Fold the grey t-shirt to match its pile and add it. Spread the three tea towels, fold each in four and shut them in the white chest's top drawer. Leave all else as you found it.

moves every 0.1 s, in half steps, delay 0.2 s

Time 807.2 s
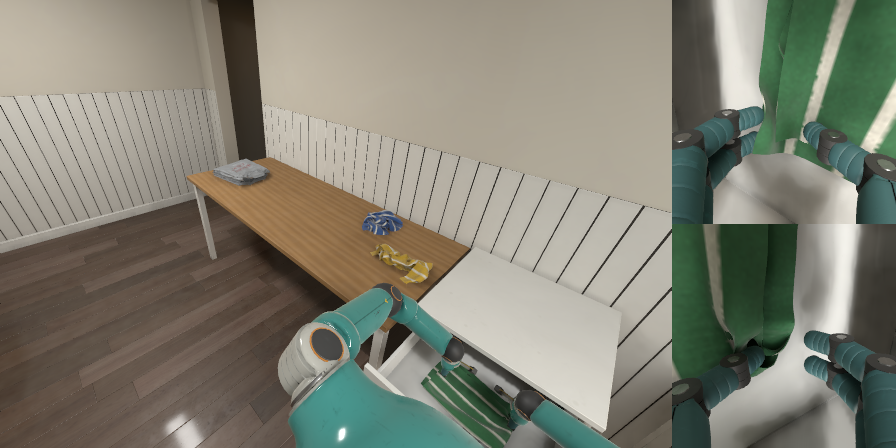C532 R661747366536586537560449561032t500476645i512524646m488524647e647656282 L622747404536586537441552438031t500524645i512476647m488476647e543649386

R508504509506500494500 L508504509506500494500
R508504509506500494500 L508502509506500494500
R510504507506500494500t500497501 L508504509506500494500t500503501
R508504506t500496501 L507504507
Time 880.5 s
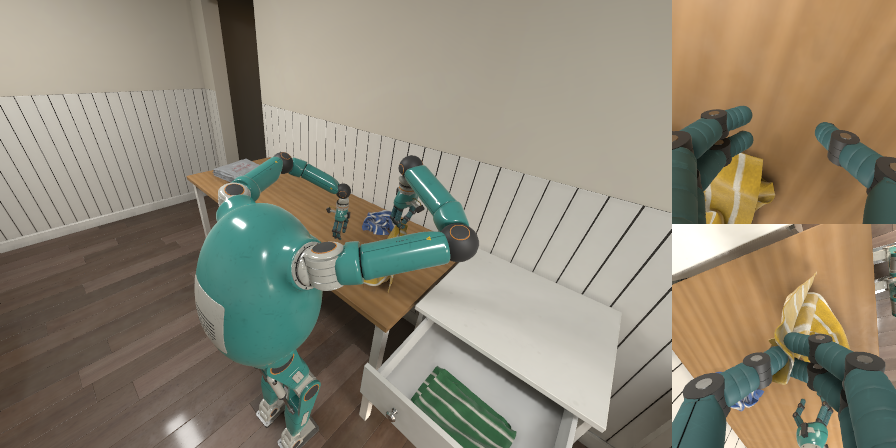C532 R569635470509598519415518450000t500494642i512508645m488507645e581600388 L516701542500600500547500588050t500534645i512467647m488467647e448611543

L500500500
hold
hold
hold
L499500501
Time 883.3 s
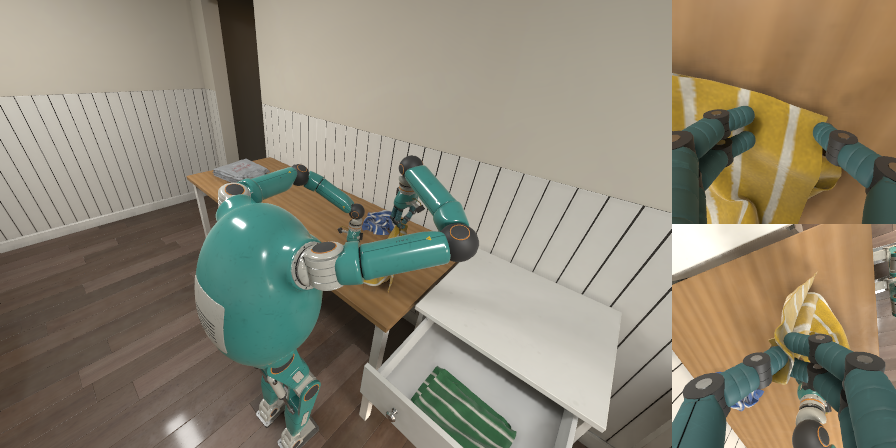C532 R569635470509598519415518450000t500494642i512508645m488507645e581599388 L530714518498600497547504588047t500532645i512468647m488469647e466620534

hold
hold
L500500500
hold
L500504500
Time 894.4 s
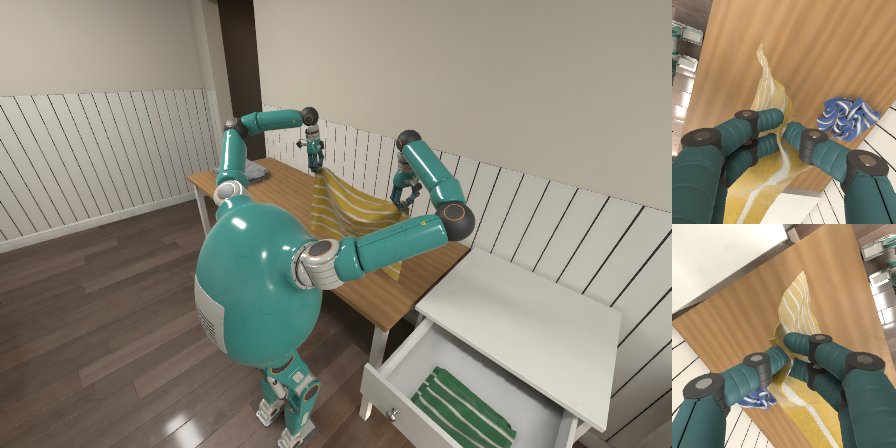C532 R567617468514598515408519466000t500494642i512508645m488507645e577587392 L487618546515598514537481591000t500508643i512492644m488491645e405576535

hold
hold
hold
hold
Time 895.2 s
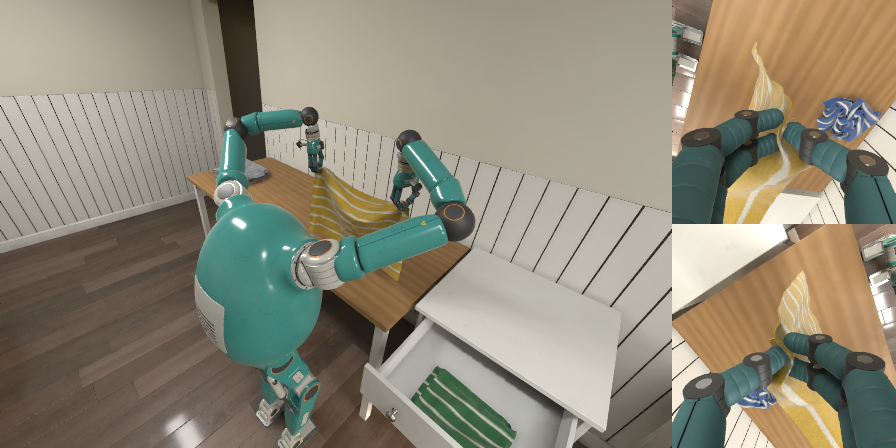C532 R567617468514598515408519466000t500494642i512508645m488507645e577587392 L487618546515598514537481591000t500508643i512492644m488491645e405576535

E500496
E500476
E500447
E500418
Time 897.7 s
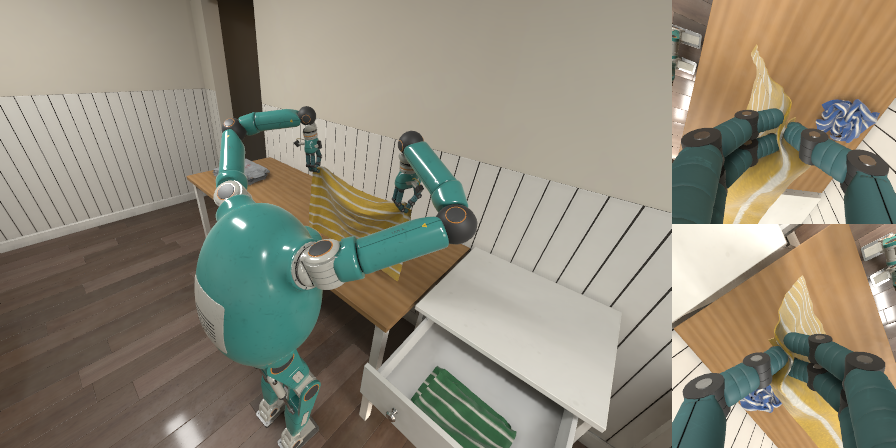C532 R568617465515598514407519469000t500494642i512508645m488507645e577588388 L484617548515598515538480590000t500508643i512492644m488491645e402577535

R504500493500502500500 L491498503
L496498501500502500500
R501500499 L499500501
hold
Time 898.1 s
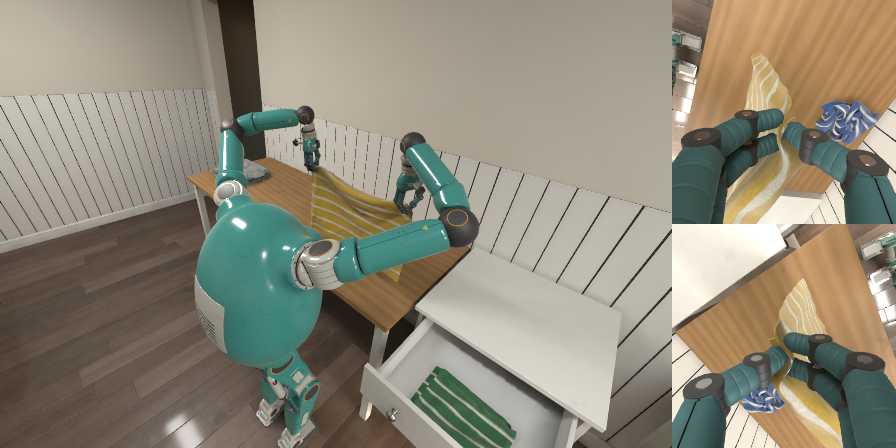C532 R569617464515598515406518470000t500494642i512508645m488507645e577588387 L482617548515598516539480590000t500508643i512492644m488491645e401577535

hold
hold
hold
hold
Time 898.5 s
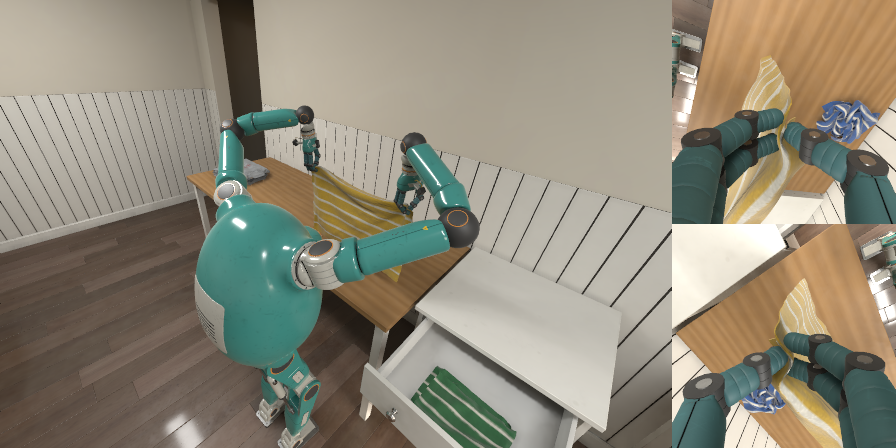C532 R569617464514598515406518471000t500494642i512508645m488507645e577588387 L482617548515598515540480590000t500508643i512492644m488491645e401577535

R500498500
hold
hold
hold
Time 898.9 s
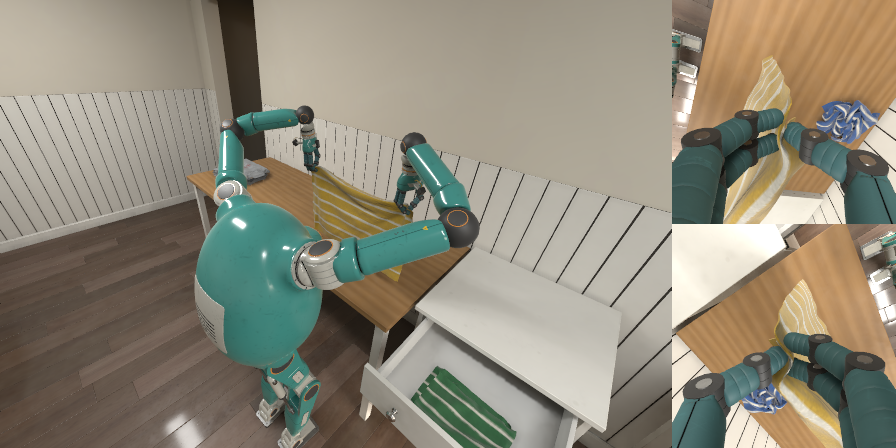C532 R569617463515598515406518471000t500494642i512508645m488507645e577588387 L482617548515598515539480590000t500508643i512492644m488491645e401577535

hold
hold
hold
B497501500
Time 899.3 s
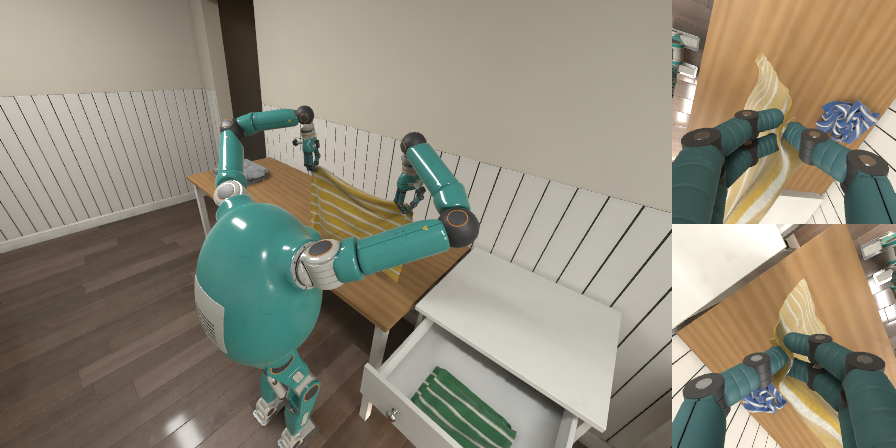C532 R569617464515598515406518471000t500494642i512508645m488507645e577588387 L482617548515598515539480590000t500508643i512492644m488491645e401577535

B489504500
B476510500
B463515500
B453519500
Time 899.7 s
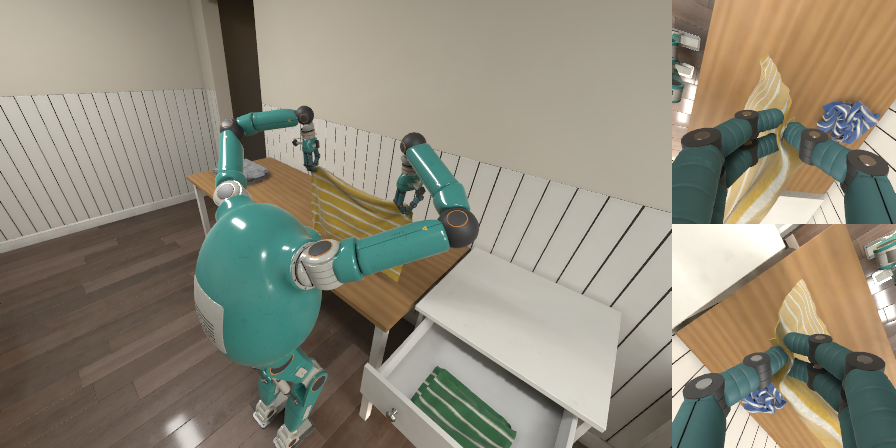C532 R568618463514598514406518471000t500494642i512508645m488507645e572588385 L480618548514598515540480590000t500508643i512492644m488491645e396577533

B447521500
B444522500
B445522500
B449521500
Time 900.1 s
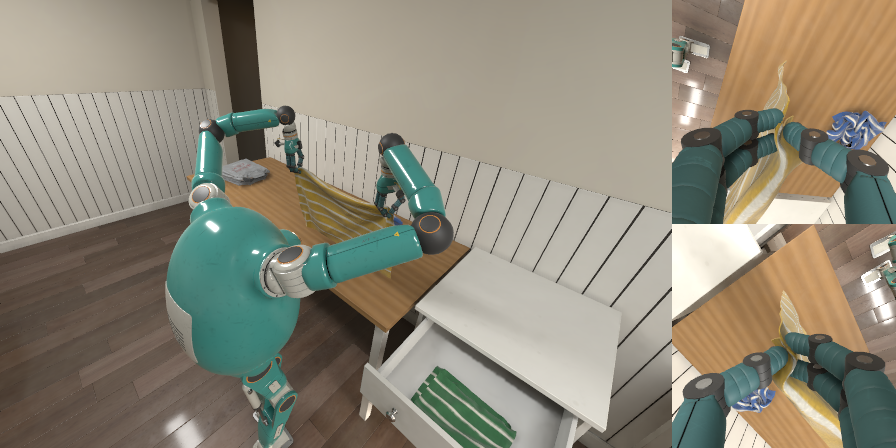C532 R546617453515598515406518471000t500494642i512508645m488507645e551588375 L459617538515598515539480590000t500508643i512492644m488491645e374577523

B457517500
B468513500
B480508500
R508504503
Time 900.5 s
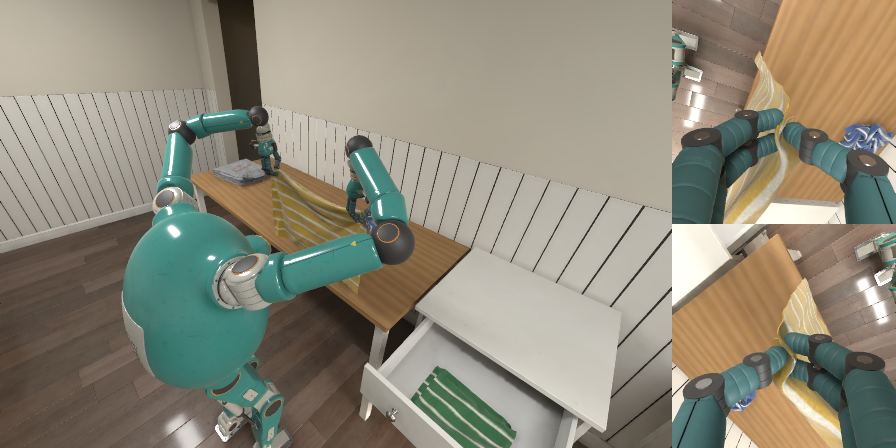C532 R524617443515598515406519471000t500494642i512508645m488507645e532588366 L437617528515598515539480590000t500508643i512492644m488491645e355577515

hold
hold
hold
hold
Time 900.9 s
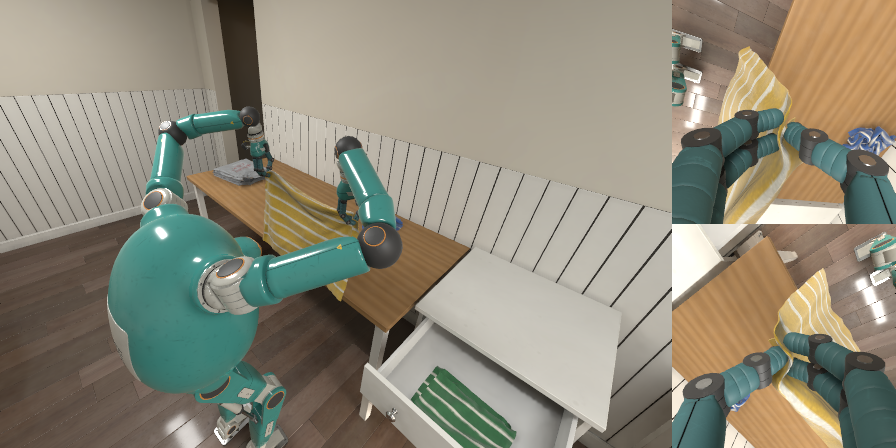C532 R522617442514598515406518471000t500494642i512508645m488507645e530588365 L435617527515598515539480590000t500508643i512492644m488491645e354577514

hold
hold
hold
hold
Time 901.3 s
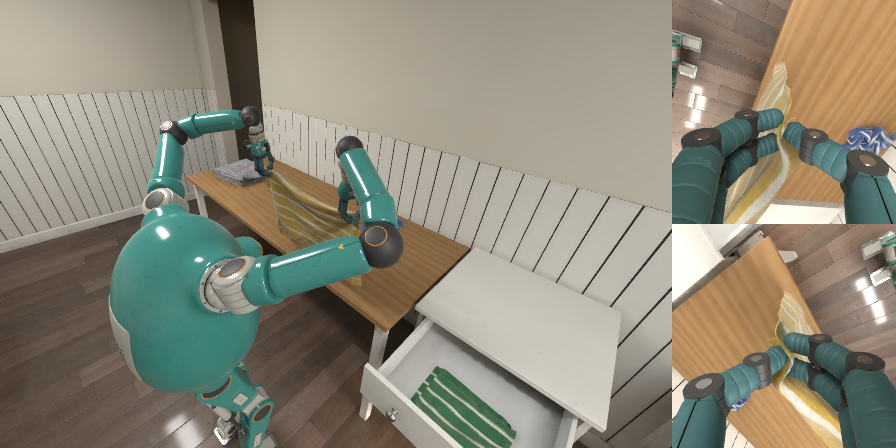C532 R522617442515598515406518471000t500494642i512508645m488507645e530588365 L435617527515598515539480590000t500508643i512492644m488491645e353577514

hold
hold
hold
hold
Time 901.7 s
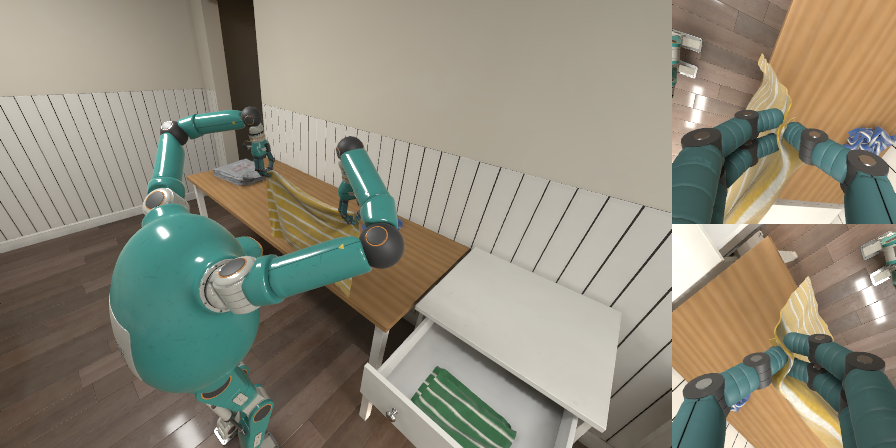C532 R522617442514598515406518471000t500494642i512508645m488507645e530588365 L435617527515598515539480590000t500508643i512492644m488491645e354577514

R500502500 L500502500
R501510499 L501510499
R503522497499500501500 L503522497499500501500
R504536496 L504536496497500503500
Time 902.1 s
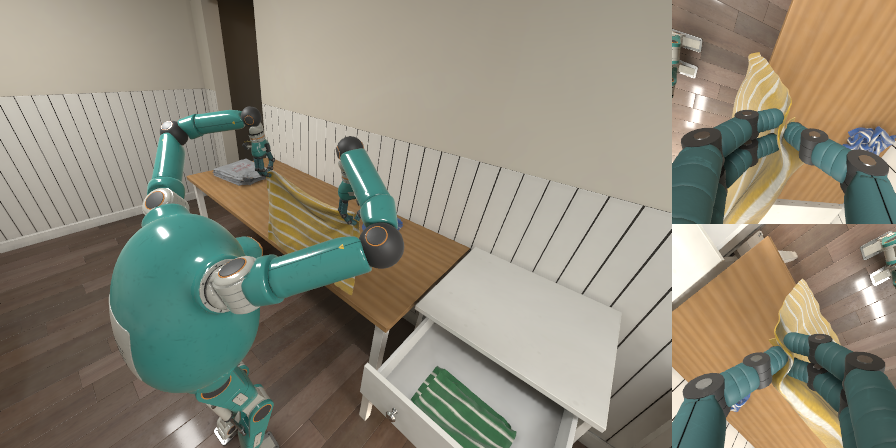C532 R522617442515598515406518471000t500494642i512508645m488507645e530588365 L435618527515598515539480590000t500508643i512492644m488491645e353577514

R507548496497500503500 L507548496497500503500
R507554496497500503500 L507554496497500503500
R507558496496500504500 L507556496496500504500
R509558497 L507558496496500504500
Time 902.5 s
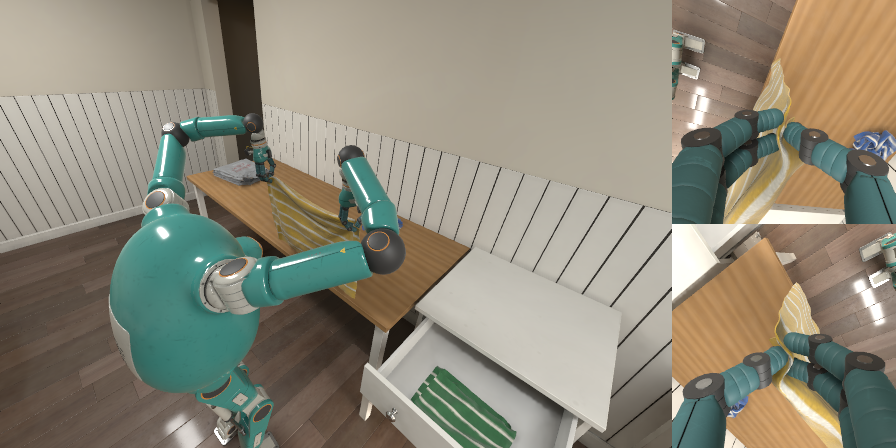C532 R523624441513598513406517471000t500494642i512508645m488507645e531591364 L436625526513598514540482590000t500508643i512492644m488491645e354579515

R509558497497500503500 L509560497497500503500
R509558497496500504500 L511560497496500501500
R510558499e506518494 L510560499496500504500e515510507
R511560500497500503500e506518494 L511560500496502504500
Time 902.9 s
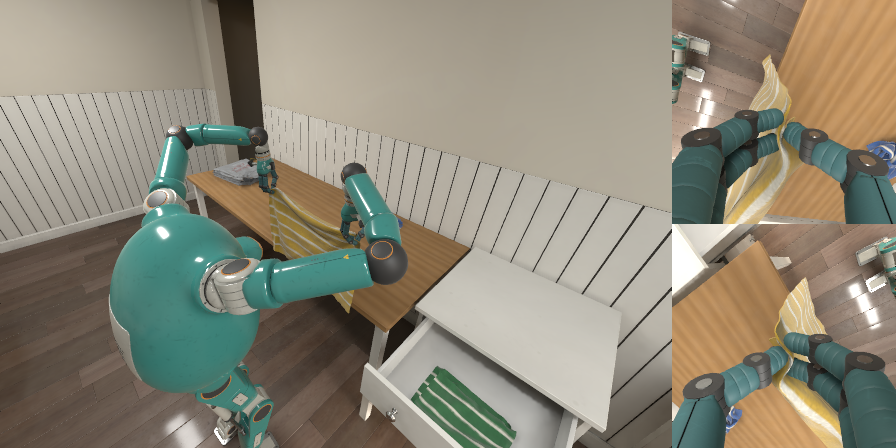C532 R525639440511599510405513470000t500494642i512508645m488507645e533598362 L438639525510599511540486590000t500508643i512492644m488491645e357583518

R513560499496500504500e506522497 L513558499497502503500
R514560500 L513558502497500503500
R515558505497500503500 L514556506497500503500
R514558506496500504500 L515560507497502503500
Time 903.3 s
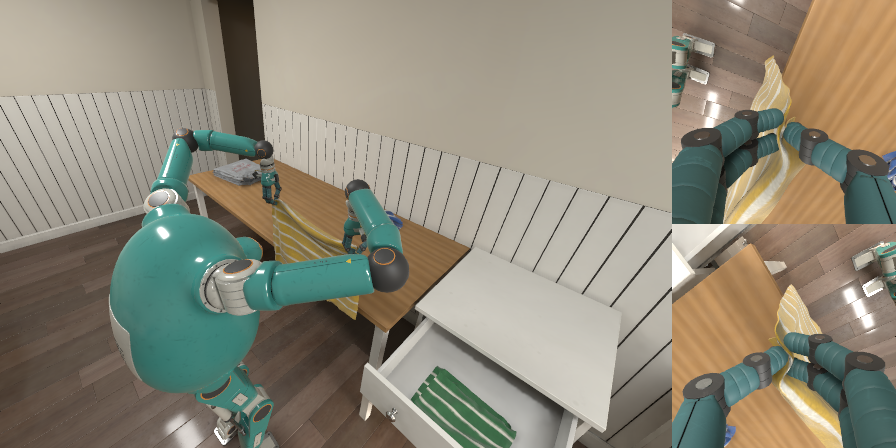C532 R527650440508599508405510470000t500494642i512508645m488507645e534601362 L440651525508599508541490590000t500508643i512492644m488491645e361585520

R514556509 L517556509497502503500
R515552510499500501500 L515552510
R517550512 L515552513
R519550517 L519550517
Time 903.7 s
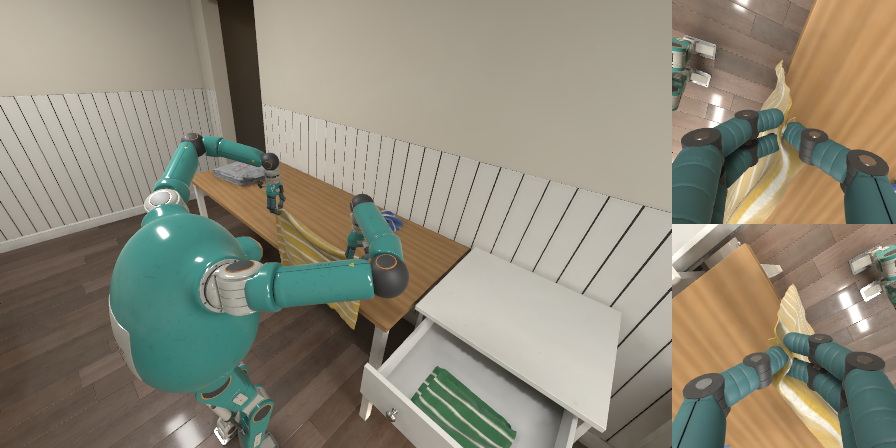C532 R531664442506600505405507470000t500494642i512508645m488507645e536608364 L444664527505600505542493590000t500508643i512492644m488491645e368591523

R522550520 L522550520
R526550525 L526550525500502500500
R531548526e502520526 L529548527
R531546529e499520528 L529546530e538524505
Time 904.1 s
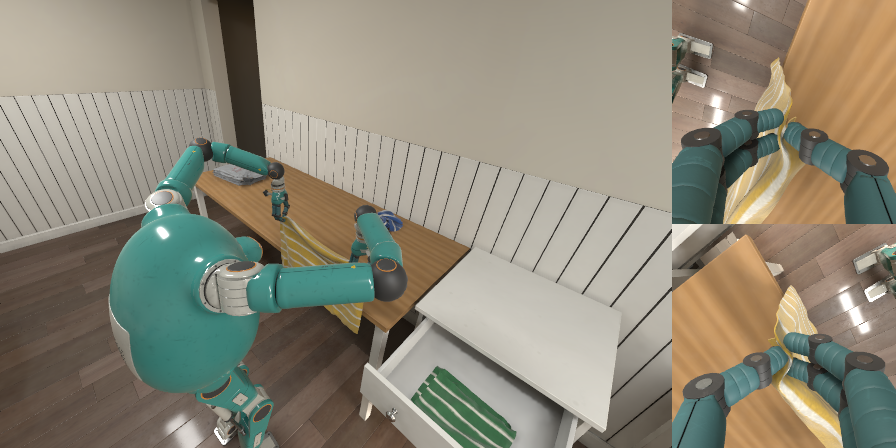C532 R535675446505600505405506470000t500494642i512508645m488507645e537614368 L448675530505600505543493590000t500508643i512492644m488491645e374597525

R532542530e498522530 L529544530e538524502
R532542530 L532540530e540526501
R530542532 L530544532
R530540532501500499500 L532540533501502499500
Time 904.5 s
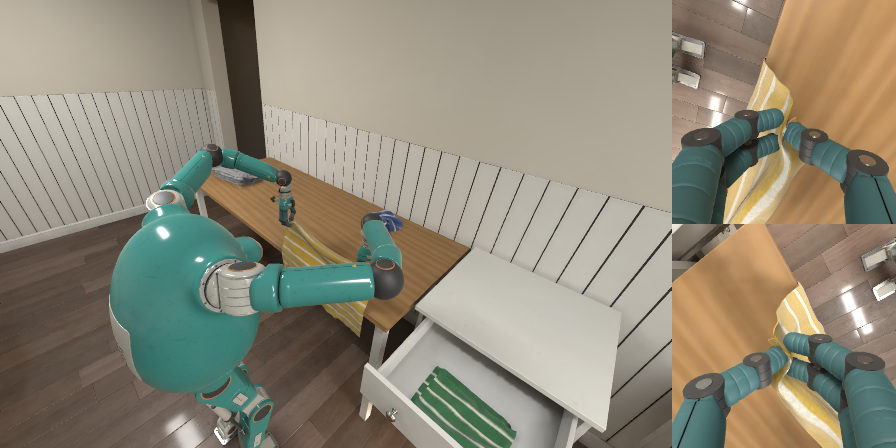C532 R542685452505600505405507470000t500494642i512508645m488507645e536619375 L454685537505600505543493590000t500508643i512492644m488491645e383602525

R533536532503500497500 L532534533503502497500
R533534532504500496500 L532532533504500496500
R533532535506500494500 L533532535506500494500
R535530536506500494500 L535532536506502494500
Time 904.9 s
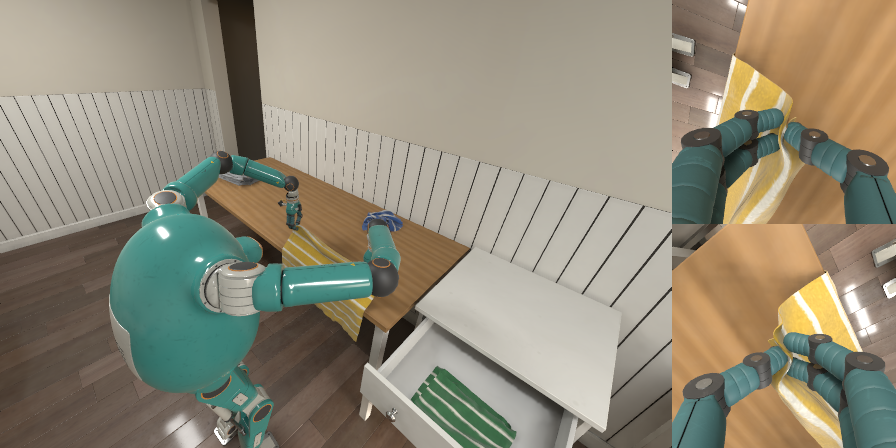C532 R549694459506600506405508470000t500494642i512508645m488507645e535625382 L461694544506600506544492589000t500508643i512492644m488491645e390609525

R535528536504500496500 L535530536506502494500
R535524533504500496500 L532524533
R529520530504500496500 L529520530504500499500
R524514525 L524516525506500497500
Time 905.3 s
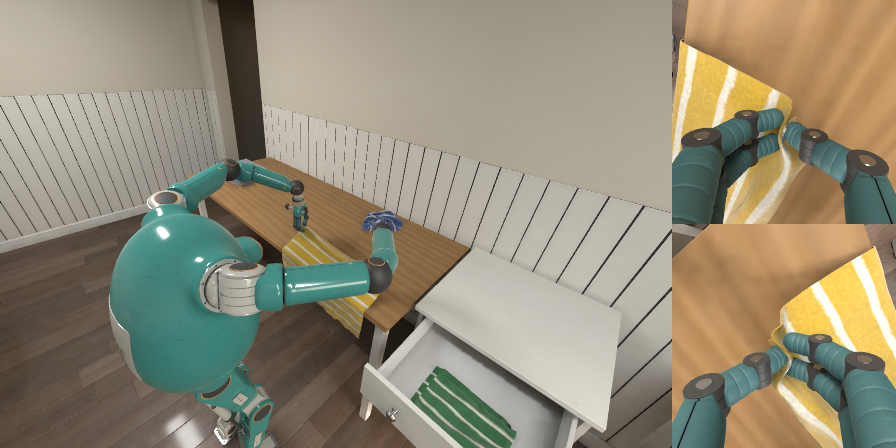C532 R555700466509599509405511470000t500494642i512508645m488507645e534628388 L468700551509599509545488589000t500508643i512492644m488491645e396615524

R517510517503500497500 L517510517
R508506509 L507506510
R503502503 L503502503
hold
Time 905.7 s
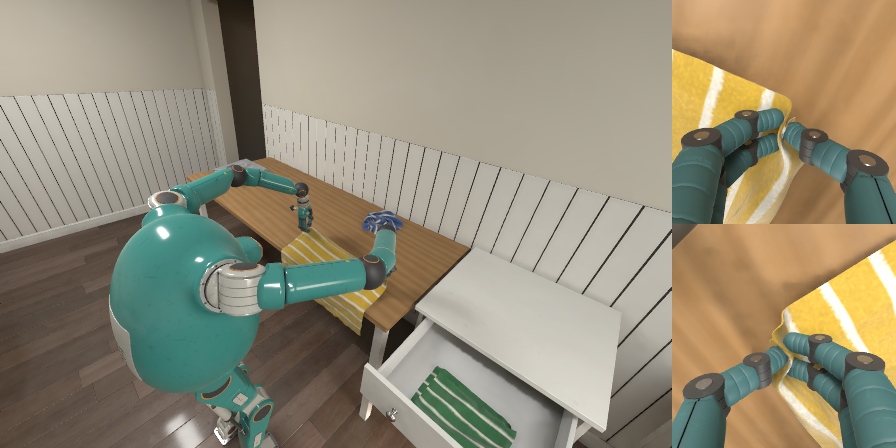C532 R561703472511599512406514470000t500494642i512508645m488507645e531632395 L474704556511599511544485588000t500508643i512492644m488491645e402620522

hold
hold
hold
hold
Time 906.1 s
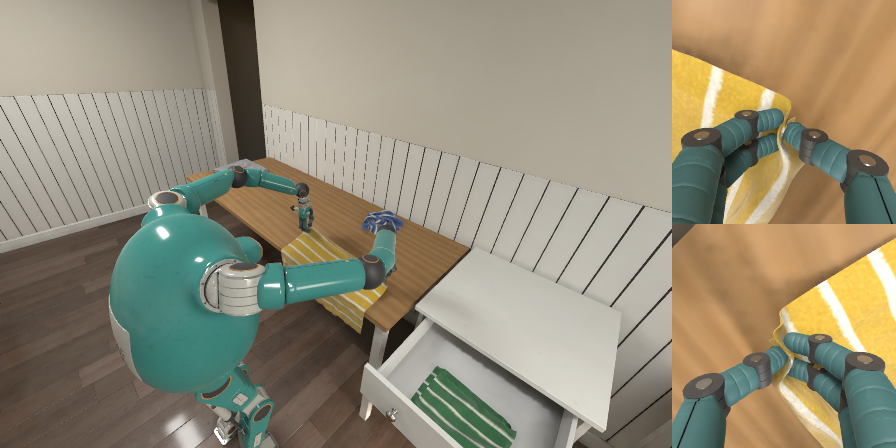C532 R561704472511599512406514470000t500494642i512508645m488507645e531632395 L474704556511599512544485588000t500508643i512492644m488491645e402620522

hold
hold
hold
E500507
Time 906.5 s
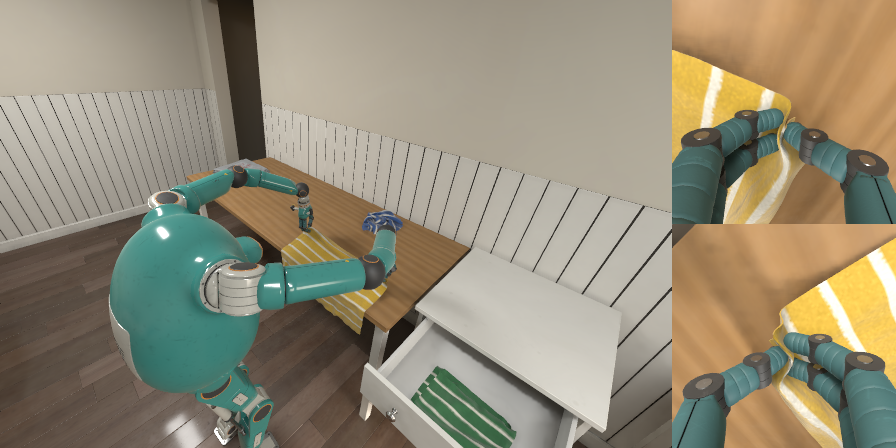C532 R561703472511599512406514470000t500494642i512508645m488507645e531632395 L474704556511599512544485588000t500508643i512492644m488491645e402620522

E500529
E500560
E500586
E500595
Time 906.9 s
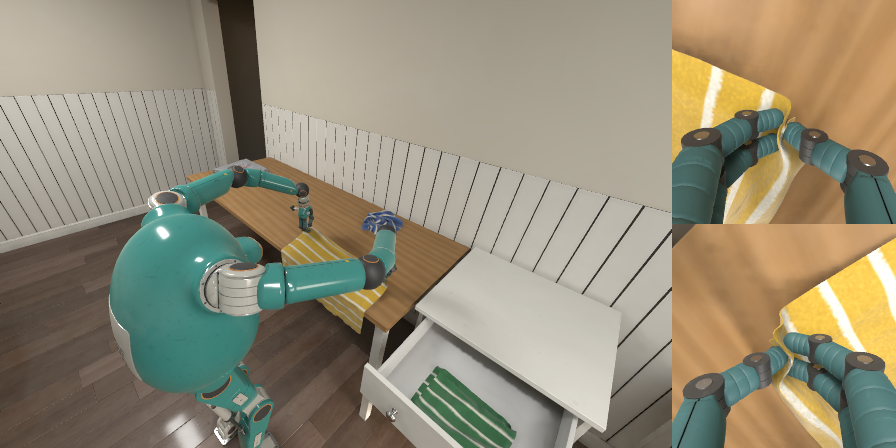C532 R561703472511599512406514470000t500494642i512508645m488507645e531632395 L474704556511599512544485588000t500508643i512492644m488491645e402620522

E500582
E500552
hold
hold
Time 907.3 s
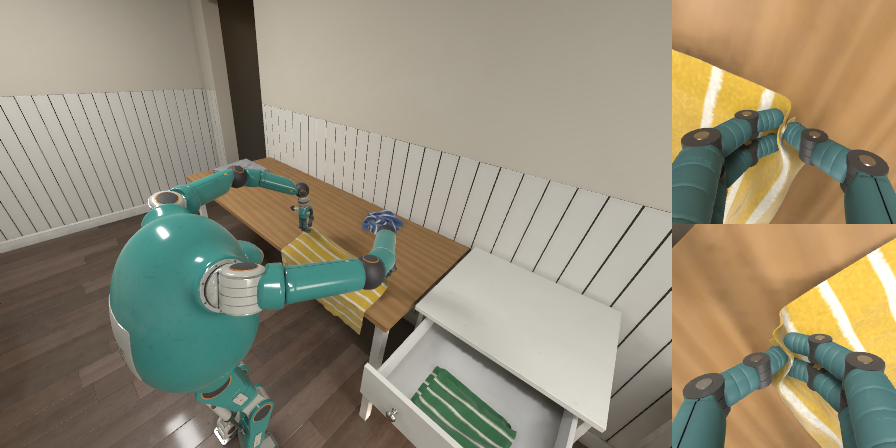C532 R561703472511599512406514470000t500494642i512508645m488507645e531632395 L474704556511599512544485588000t500508643i512492644m488491645e402620522

hold
hold
hold
hold
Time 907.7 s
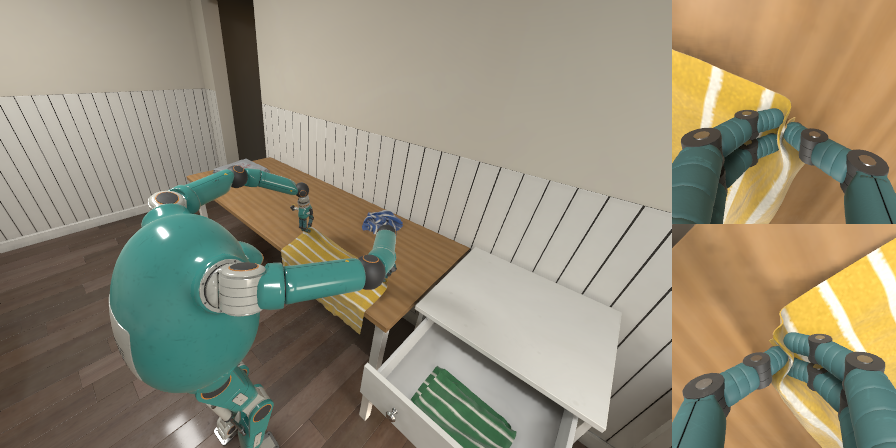C532 R561703472511599512406514470000t500494642i512508645m488507645e531632395 L474704556511599512544485588000t500508643i512492644m488491645e402620522

R493510490497500503500 L493508493497502503500
R486520483494500506500 L486518486493502504500
R485524481493500507500 L482524484491500505500
R483522483493500507500 L482522484493500507500
R483524483493500507500 L483522483493500507500
R486522483493500507500 L483522483494500506500
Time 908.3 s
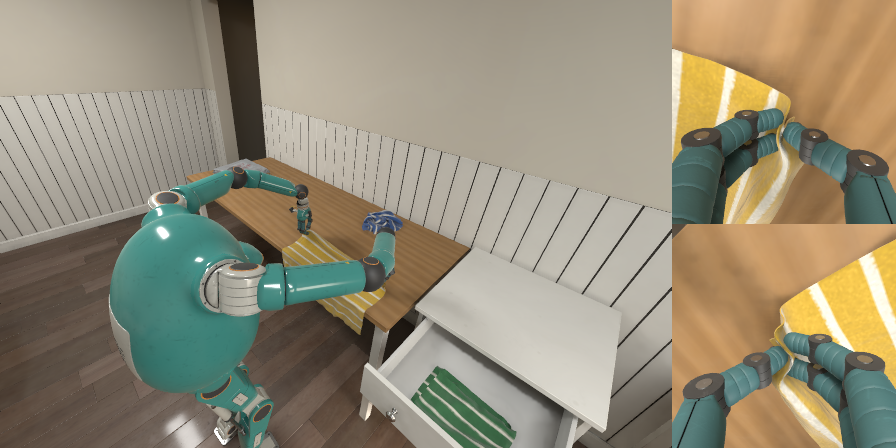C532 R559707469508599508405510470000t500494642i512508645m488507645e531633394 L471707554508599508545489588000t500508643i512492644m488491645e402622522

R492514489 L490512490
Re500494503 L496504498499500501500
L500500500
hold
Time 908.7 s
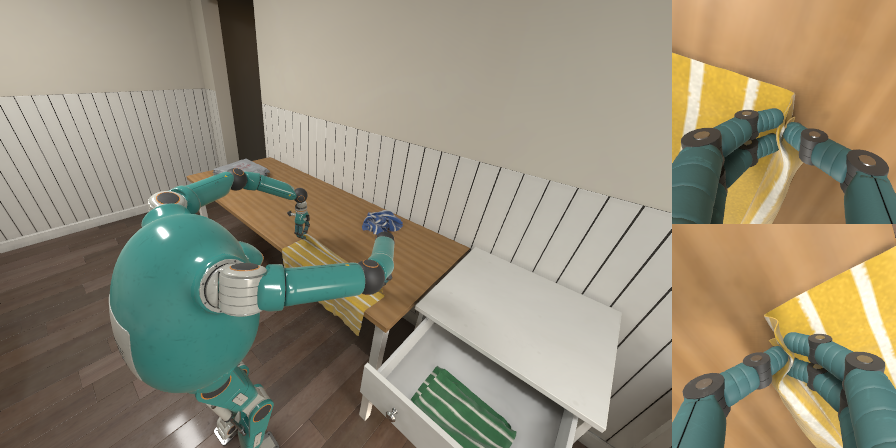C532 R555711466504600504405505469000t500494642i512508645m488507645e531635394 L468711551504600504546495589000t500508643i512492644m488491645e401624522

hold
hold
hold
B503500500
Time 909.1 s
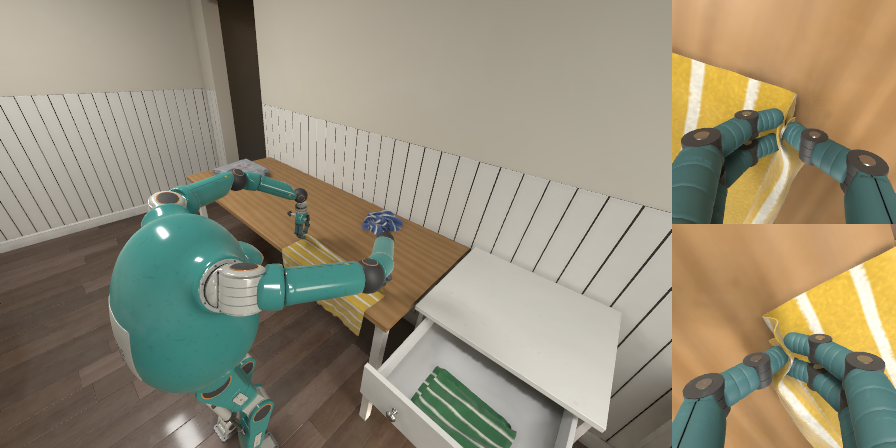C532 R555711466504600504405505469000t500494642i512508645m488507645e531634394 L468711551504600503546495589000t500508643i512492644m488491645e401624522

B512500500
B526500500
B540500500
B551500499
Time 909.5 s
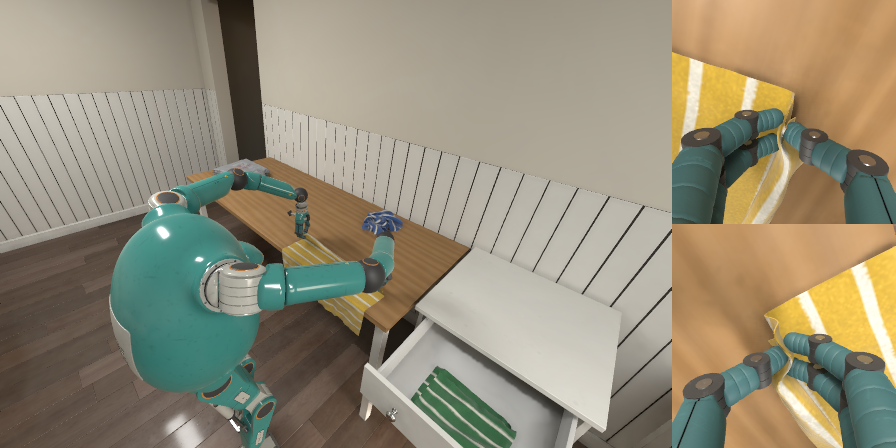C532 R556711466504600504405505469000t500494642i512508645m488507645e532634395 L469710552504600504546495589000t500508643i512492644m488491645e403624524

B558500499
Lt500493497 B560499499
B559499500
B554500500
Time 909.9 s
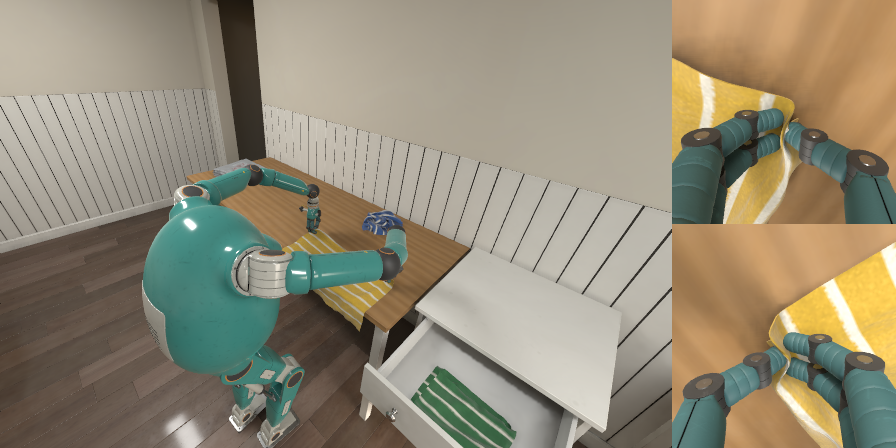C532 R571711482504600504405505470000t500494642i512508645m488507645e546634410 L484711567504600503546495589000t500508643i512492644m488491645e417624539

B546500499
R497498500 B535500499
B521500500
hold
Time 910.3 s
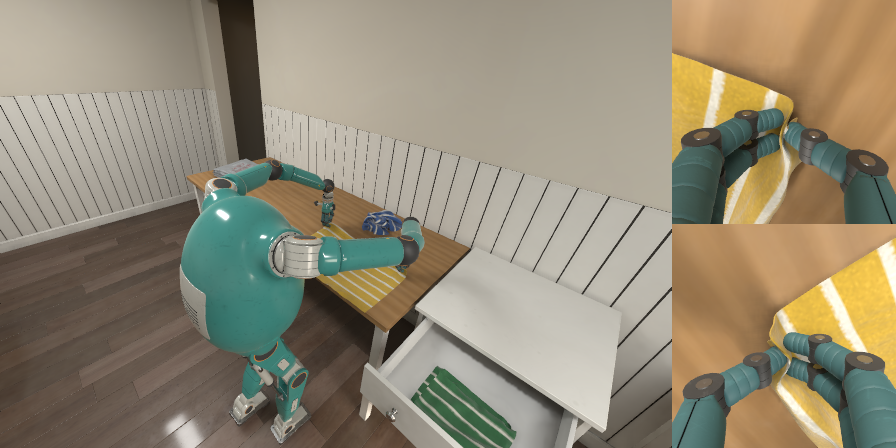C532 R590712500504600504405504470000t500494642i512508645m488507645e565634429 L502711586504600503546495589000t500508643i512492644m488491645e437624558

hold
hold
hold
hold
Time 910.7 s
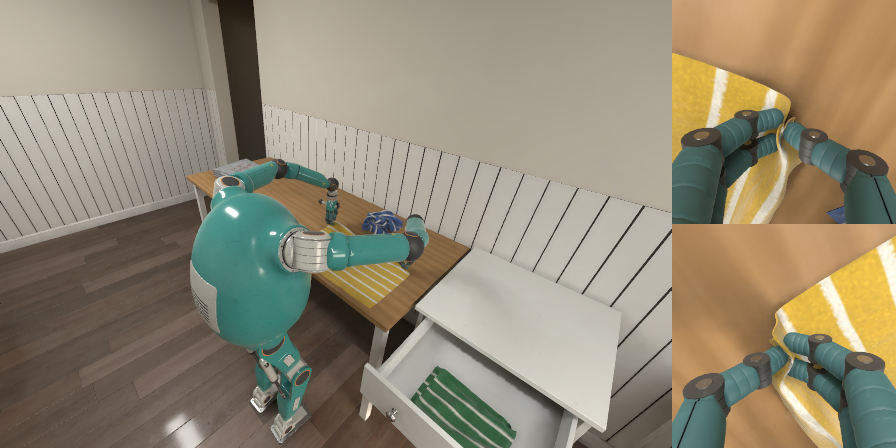C532 R591711502504600504405505470000t500494642i512508645m488507645e566634430 L504711587504600503546495589000t500508643i512492644m488491645e438624559

hold
hold
hold
hold
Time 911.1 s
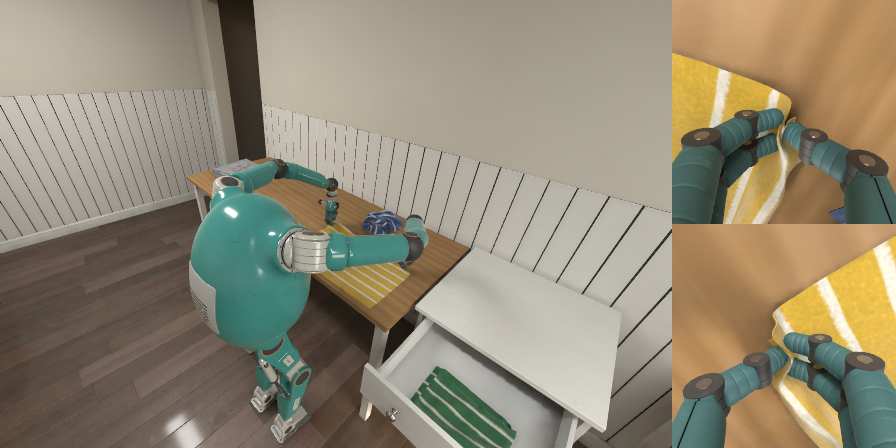C532 R591711502504600504405505470000t500494642i512508645m488507645e567634430 L504711587504600503546495589000t500508643i512492644m488491645e438624559

hold
hold
R500500500499502501500 L500502500499500501500
R500504500499502504500 L500504500497500503500
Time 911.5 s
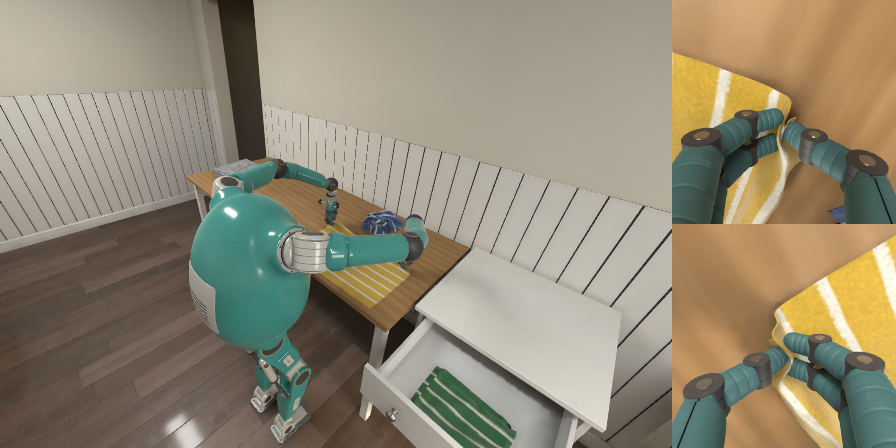C532 R592711502504600504405505470000t500494642i512508645m488507645e567634430 L504711588504600503546495589000t500508643i512492644m488491645e438624559

R501510501497502506500 L500510500496500504500
R500514500496502507500 L500514500494500506500
R499514499496502504500 L500516500494498506500
R499514499496502504500 L500514500496498504500i500506498
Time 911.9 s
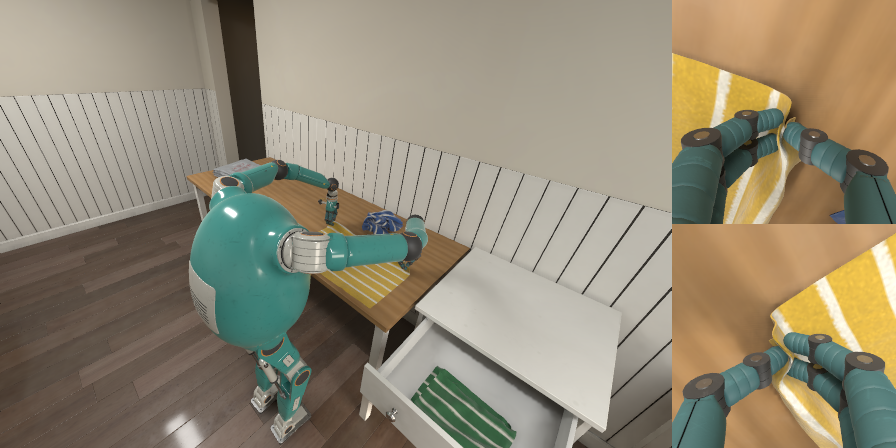C532 R592712502501600502404501471000t500494642i512508645m488507645e565636433 L504712587502600501546498589000t500508643i512492644m488491645e440626558

R500510500497502503500 L500510500
hold
R500500500 Lm500506498
hold
